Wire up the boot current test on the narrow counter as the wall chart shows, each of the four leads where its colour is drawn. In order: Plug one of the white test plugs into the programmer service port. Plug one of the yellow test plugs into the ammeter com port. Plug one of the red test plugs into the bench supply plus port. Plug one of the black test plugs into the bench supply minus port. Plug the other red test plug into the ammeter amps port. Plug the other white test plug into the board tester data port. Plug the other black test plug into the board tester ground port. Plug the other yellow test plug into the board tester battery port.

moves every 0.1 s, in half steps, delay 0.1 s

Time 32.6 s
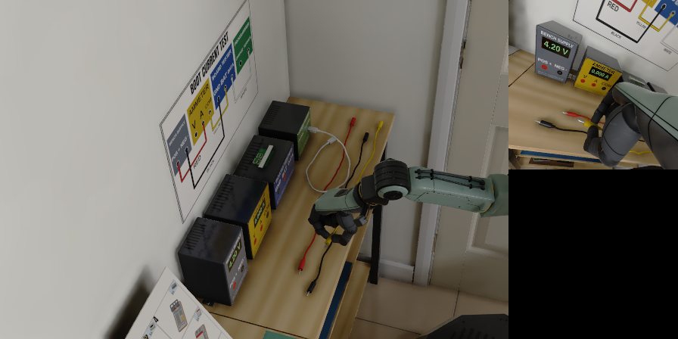C544 R517829520491599488423500564000t523543628i525566631m508554576r487551568e631797520

R482502527499536503500
R484500527498538501500m500501499r500500499
R483498526498536501500
R483500526501536502500
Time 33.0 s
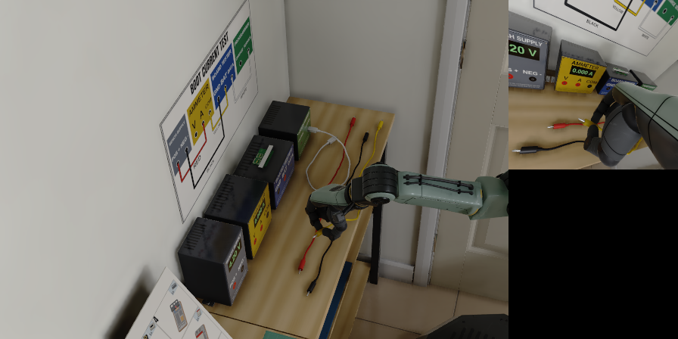C544 R513829526486599490444501583000t523544628i525566631m508554576r487551568e625797519

R483500526501536502500
R484500523501536502500
R485500525501536502500
R484502523501536502500
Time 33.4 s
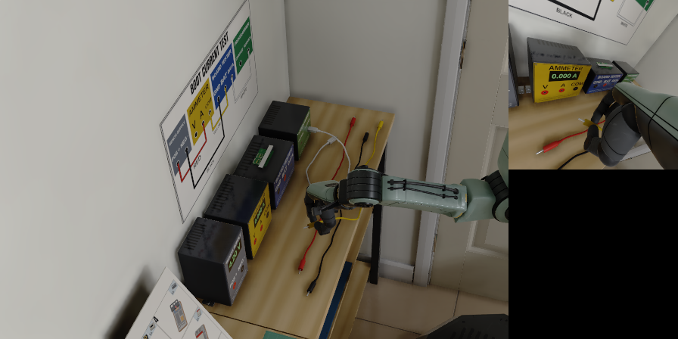C544 R509829532482598494469500595000t523544628i525566631m508554576r487551567e616797518

R484504523501536502500
R484504523501536502500
R485508525501538502500
R483512524499536503500
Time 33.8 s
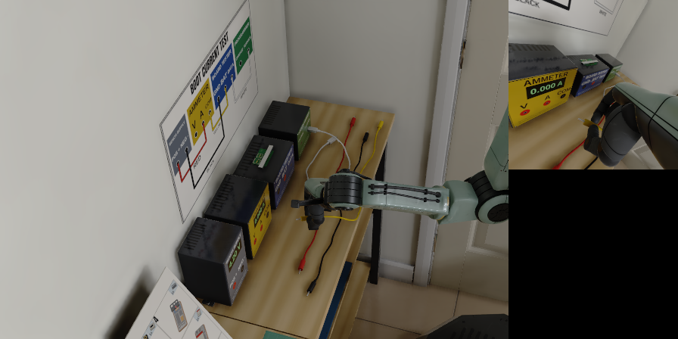C544 R506830538479598500497499600000t523544628i525566631m508554576r487551567e607796517

R482520527499536503500
R483528528501534502500
R485534525500528500500
R486534518500522500500t502521488i505477484
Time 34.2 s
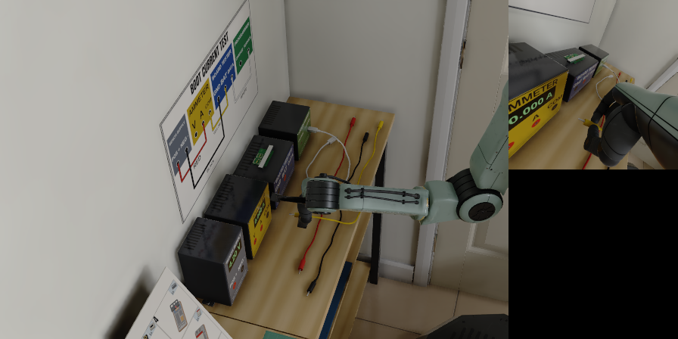C544 R502836544478597505524500597000t523544628i525566631m508554576r487551567e597794517

R492520511
hold
hold
hold
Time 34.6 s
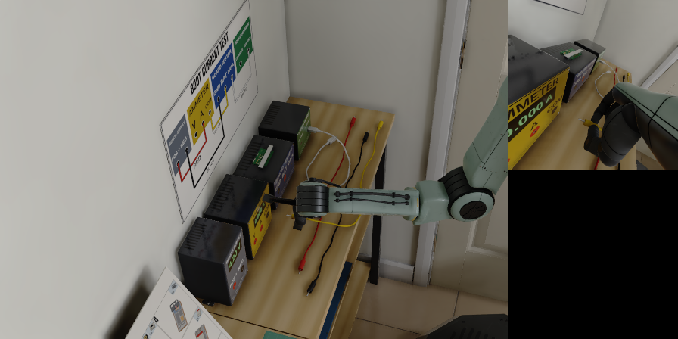C544 R500839546479598507531500595000t522544628i525566631m508554576r487551567e592793517

R489502501498506496500
R479504501497512493500
R468504502495516489500
R463502502495518485500
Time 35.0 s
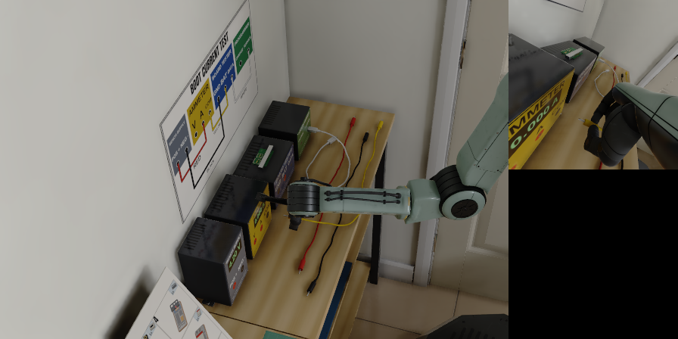C544 R498840546483598506537500593000t522544628i525566631m508554576r487551567e588791517

R464500504496516487500
R469500506497512493500
R478498506
R485498505
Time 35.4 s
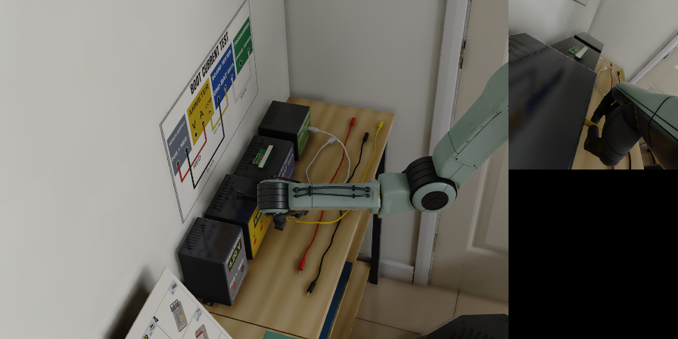C544 R490840547491599505547500589000t522544628i525566631m508554576r487551567e572784517

R488500503
R490500503
R491500504
R493498503
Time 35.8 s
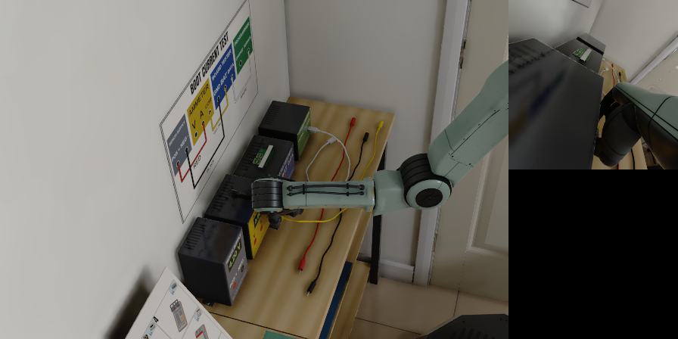C544 R488841548491600505546500589000t522544628i525566631m508554576r487551567e568782518

hold
R498498501500500500500
hold
hold
R494498501
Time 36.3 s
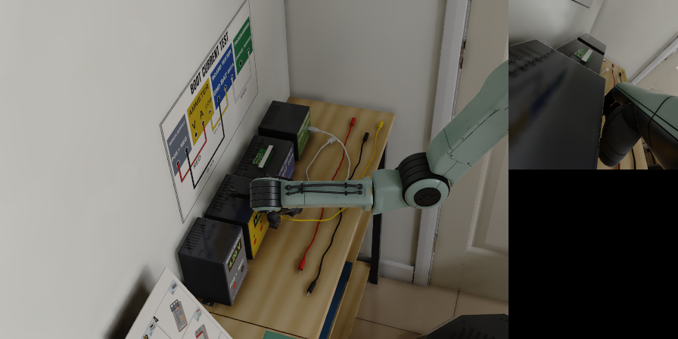C544 R487840548492600505546500589000t522544628i525566631m508554576r487551567e568781518

R488498503
R487498504
R486496502
R484496503
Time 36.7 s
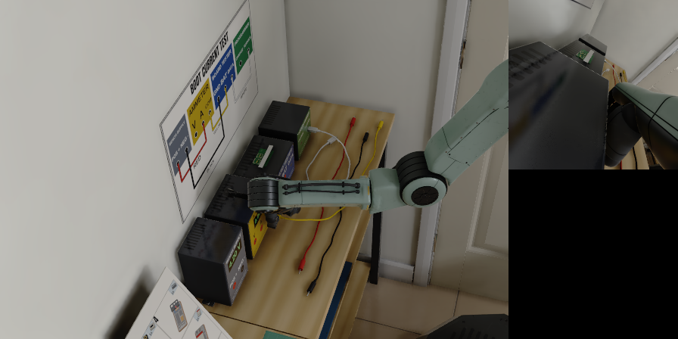C544 R486840549492600505547500589000t521544628i525566631m508554576r487551567e566780518

R482496504
R479496503
R478496504
hold
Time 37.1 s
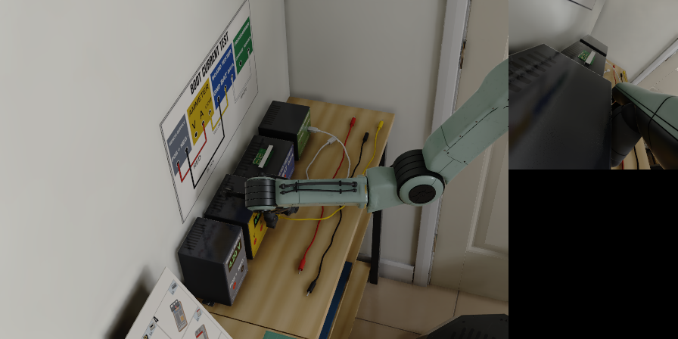C544 R485840549492600505547499588000t519544628i525566631m508554576r487551567e564779518

Rt507522487i505478484
hold
hold
R496496500t503511494i502488493
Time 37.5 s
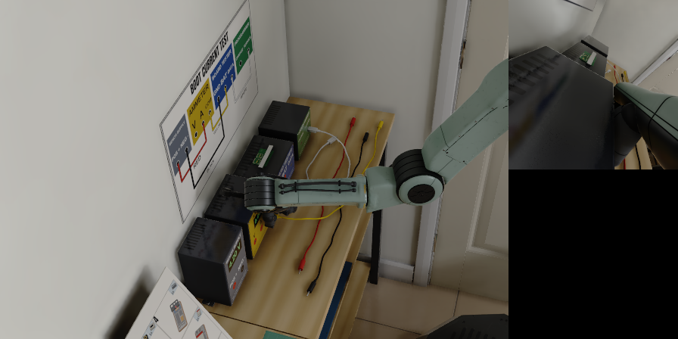C544 R484840549491599505546500589000t519544628i525566631m508554576r487551567e564779518

R500498500t500499500i500499500
R502498499i500501500
Rt500499500
Ri500500499
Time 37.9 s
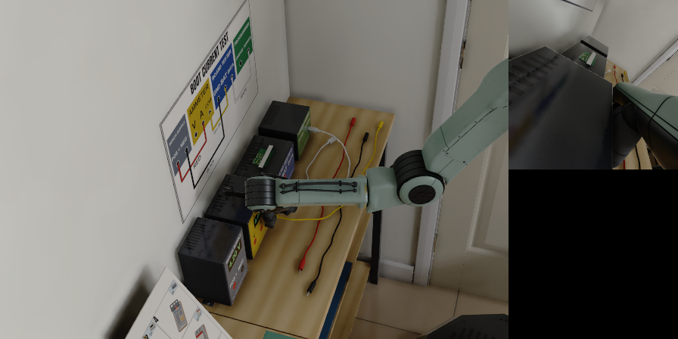C544 R484840549491599505546500589000t519543628i524568632m508554576r487551567e565779518

Rt500499499i500500499
Rt500495499i499504499m500500501r500500501
Rt502490500i499510499m500499506r500498506
Rt503489501i499510499m500499507
Rt504492501i499505500m500500507r500499506
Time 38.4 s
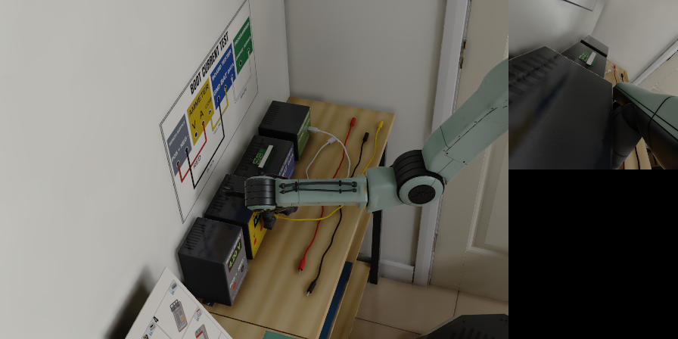C544 R484840549491599505546500589012t520534628i523577630m508553581r487549572e565779518

R509486496t504495501m500500507r500499507
R523464491t503498500i500499500m500499506
R540460485501496502500t500502500i500499500m500499505r500499504
R556466478502492504500t499505500
